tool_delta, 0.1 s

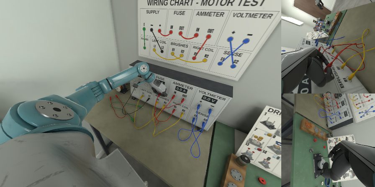R 501 471 -115, 39 92 3, -6 0 100, 11, tips 18 28 106, 17 66 108, 6 43 74. L 127 451 519, 23 91 33, -83 0 56, 2, tips 17 -34 107, 18 -57 108, 7 -45 63. Base. Head 46 40. Camera 633, 0 65 76, 100 0 0

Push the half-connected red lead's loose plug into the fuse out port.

R500500500500500500501t500500500i500500499m500500500 L500500500500500500498t500496499i501505497m500500500 B500500500
